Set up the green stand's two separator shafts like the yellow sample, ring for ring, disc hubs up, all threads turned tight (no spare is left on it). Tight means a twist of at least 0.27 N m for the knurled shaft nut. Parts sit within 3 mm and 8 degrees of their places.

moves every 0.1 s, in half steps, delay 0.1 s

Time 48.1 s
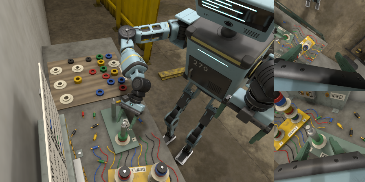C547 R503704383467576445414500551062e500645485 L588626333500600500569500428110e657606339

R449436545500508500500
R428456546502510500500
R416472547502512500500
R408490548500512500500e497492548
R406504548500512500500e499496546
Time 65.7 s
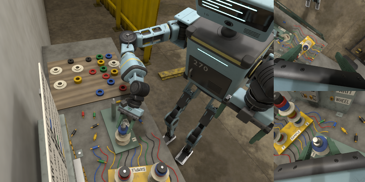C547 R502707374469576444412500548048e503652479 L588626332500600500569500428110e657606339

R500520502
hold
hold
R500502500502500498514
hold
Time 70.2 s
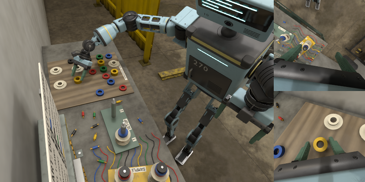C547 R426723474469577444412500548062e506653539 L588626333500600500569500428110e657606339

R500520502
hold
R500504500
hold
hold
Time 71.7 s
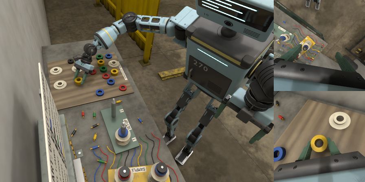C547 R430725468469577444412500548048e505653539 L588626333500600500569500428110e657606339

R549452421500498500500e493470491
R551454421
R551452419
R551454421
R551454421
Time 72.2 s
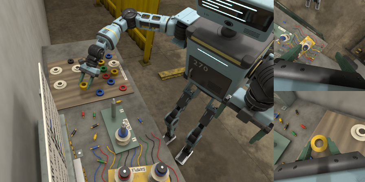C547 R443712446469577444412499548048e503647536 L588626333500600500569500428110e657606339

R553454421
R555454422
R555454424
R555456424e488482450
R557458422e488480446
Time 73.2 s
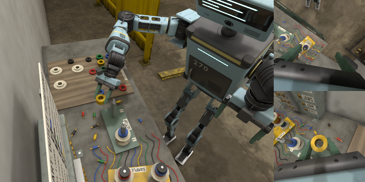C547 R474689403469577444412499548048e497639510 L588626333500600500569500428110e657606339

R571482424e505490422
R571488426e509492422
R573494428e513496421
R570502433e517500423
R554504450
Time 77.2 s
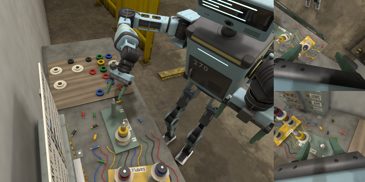C547 R486683410467577445414500551062e498636514 L588626333500600500569500428110e657605339

R432512583500504500500
R434516583500504500500
R434520583500504500500e523504567
R434524583500504500494
R434526581502504500500
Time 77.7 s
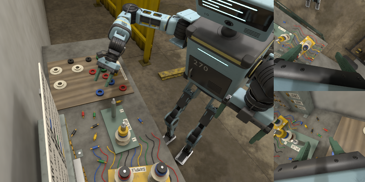C547 R468687433465577446416501554061e503639536 L588626333500600500569500428110e657606339

R436530581502504500500
R436530581500504500500
R436532581500504502500
R437534579500504502500
R439534580500504500500
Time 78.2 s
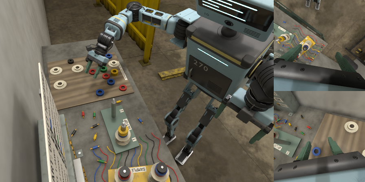C547 R451696456463577447418500557056e509641549 L588626333500600500569500428110e657606339

R439534580500504500500
R440536582500504500500
R442538582500504500500
R442536582
R444536582500502500500
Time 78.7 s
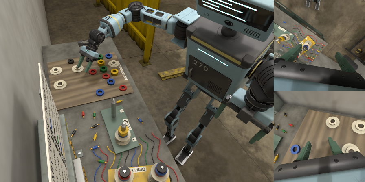C547 R434705479462577448420501560056e512643553 L588626333500600500569500428110e657606339

R446538584502504500500
R448536583
R453532579500502502500e486508482
R465526562
R475514541
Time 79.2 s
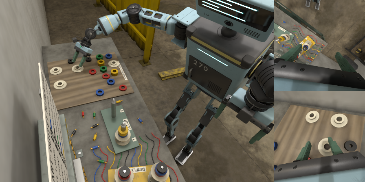C547 R420715501460577450422500562056e511646551 L588626332500600500569500428110e657606339

R490508519
hold
hold
hold
hold
R502520498
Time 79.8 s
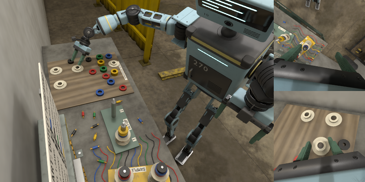C547 R418716505460577450422500562056e510647549 L588626332500600500569500428110e657606339

R504538498500502500500
R502544498
R500540498
R500532498
R500520500
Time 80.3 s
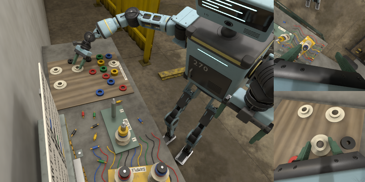C547 R419725505460577450422500563056e509650546 L588626333500600500569500428110e657606339

hold
R500502502
hold
R500502500
R500502500500500498460
R500502500500500498460
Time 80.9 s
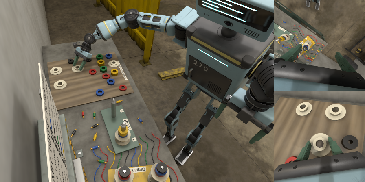C547 R419728505459576450422500563056e508652545 L588626332500600500569500428110e657606339

R500502498500500500460
R500502500500500500490
R502500498500500500490
R508492485500500500490
R518482468
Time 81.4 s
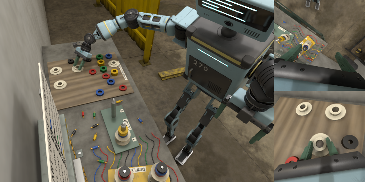C547 R419728505460577450422500563042e508651546 L588626332500600500569500428110e657606339

R530468447
R542456428500498500500
R547450419
R550450417500496500500
R552452417
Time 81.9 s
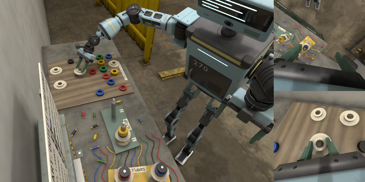C547 R428718489460577450422500562042e511645551 L588626333500600500569500428110e657606339

R551452419500498498500
R550452417500496500500
R552452417500496500500
R552452417500496498500
R552452417e485482476
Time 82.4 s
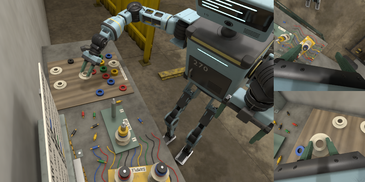C547 R442705466462577449420500560042e511643551 L588626333500600500569500428110e657606339

R552456417498496500500
R552454415498494500500
R554458416
R554460416500496500500
R554464414500494500500
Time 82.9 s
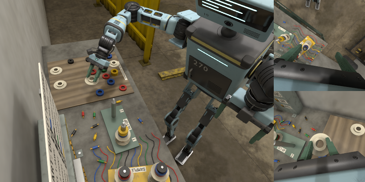C547 R456693443464577447418501557042e506639542 L588626333500600500569500428110e657606339

R556466412
R556470412500496500500e479478433
R556474412500496500500
R559478410500496500500
R560486410500496500500
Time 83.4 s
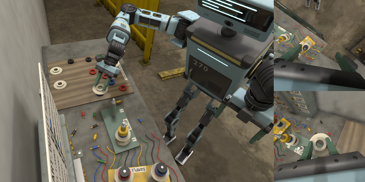C547 R471684418466577446415500553042e500634524 L588626333500600500569500428110e657606339

R560490410500496500500e492490413
R560496410500496500500e498486411
R560500410500496500500e502492410
R560504412e508496410
R562514414500498500500e512504411
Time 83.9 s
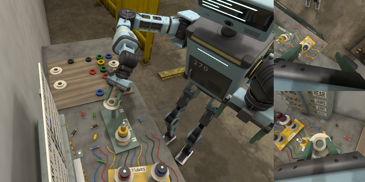C547 R488681393468577445413500550042e498631500 L588626333500600500569500428110e657606339

R558510418498496500500e518502413
R547518441
R531506461
R514506481
hold
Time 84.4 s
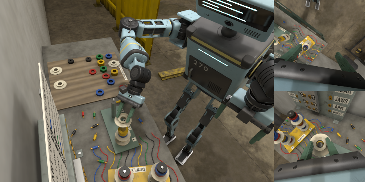C547 R501685375469577444412500548041e502633480 L588626332500600500569500428110e657606339

hold
hold
R500512500
R500526500
R498536500500500502500
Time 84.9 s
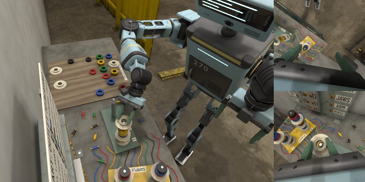C547 R502687374469577444412500548041e502634479 L588626333500600500569500428110e657606339

R498538500
R500544500
R500544500
R500540500
R500532500e500512496
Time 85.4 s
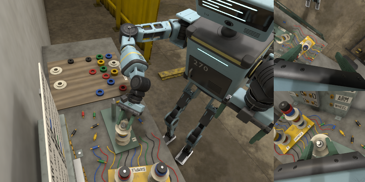C547 R502698374469577444412500548041e502640478 L588626333500600500569500428110e657606339

R500518500
hold
hold
hold
R500508500500500498521
hold
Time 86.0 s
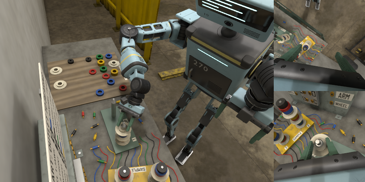C547 R502700374469576443412500548041e502641478 L588626333500600500569500428110e657606339

hold
hold
R503496510
R505490527
R506488551500504500500
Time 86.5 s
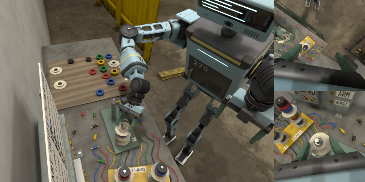C547 R502701375469577444412500548062e502642478 L588626332500600500569500428110e657606339

R511494580500512500500
R511500596500522500500e484496567
R509504600500530500500e489498559
R505508595500536500500e492504549
R504512589502538498500
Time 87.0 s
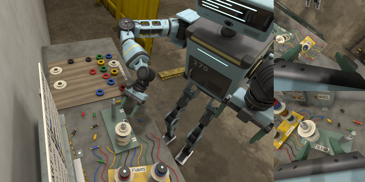C547 R505700399459576450423501564062e498641493 L588626333500600500569500428110e657606339

R501514583502538498500
R497514578500536500500
R498516574500536500500
R496518572502538500500
R494518572502538500500e500508518
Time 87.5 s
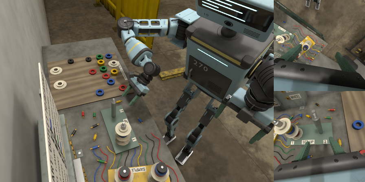C547 R505704421445577467449501586062e497644503 L588626333500600500569500428110e657606339

R494520572500536500500e502510520
R492520572500536500500e501512524
R489522575502536498500e503514525
R487522577502536498500e502512532
R487524581500536500500
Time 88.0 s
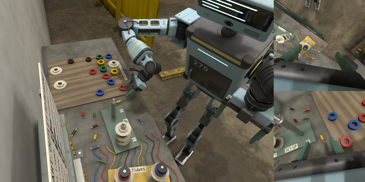C547 R503709441437577488482500598062e498648510 L588626332500600500569500428110e657606339

R484524585500536500500
R481528593500536500500
R483526583500528500500
R487518561502518500500
R494510534502510500500
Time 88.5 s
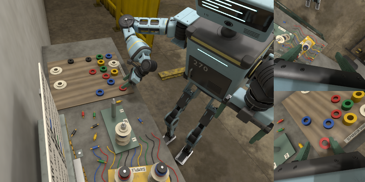C547 R498716464437577507513501599062e500651524 L588626333500600500569500428110e657606339

R499504512
R500502502
hold
hold
R498518498e499502494
R496538498e499510488
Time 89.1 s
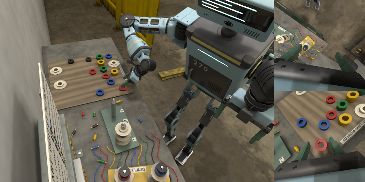C547 R498717467437577510515500599062e501652528 L588626333500600500569500428110e657606339

R498546498e499516488
R500544498e499518488
R500532500
R500520500
hold
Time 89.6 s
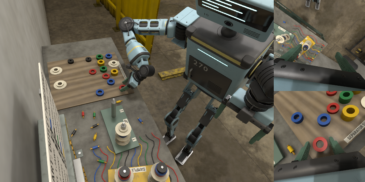C547 R498727466437577510515500599062e501655524 L588626332500600500569500428110e657606339

R500502500
hold
hold
R500500500500500500460
R500500500500500500460
R500500500500500500460
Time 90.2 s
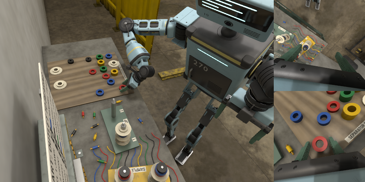C547 R498728466437577510515500599054e501656524 L588626333500600500569500428110e657606339

R500500500500500500490
R500500500500500500490
R500500500500500500490
R501494492
R502484478
R507468457500496500500
R512450431500488500500
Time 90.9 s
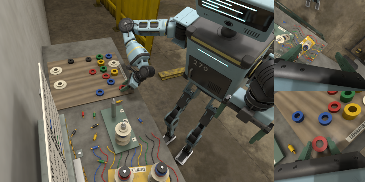C547 R498727464437577510515500599049e500656522 L588626333500600500569500428110e657606339

R511438417500478500500
R510438413502470500500e490468447
R510440415500466500500e493466453
R507442416500464500500e494468463
R507448422500462500500e497470472
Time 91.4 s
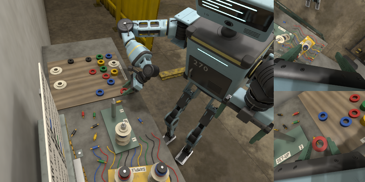C547 R500711443436577496493500600049e498650509 L588626332500600500569500428110e657606339

R506452426498462500500e498468480
R504454428498462500500e500472482
R504458428500462500500
R504458428500464502500
R502460426498464502500
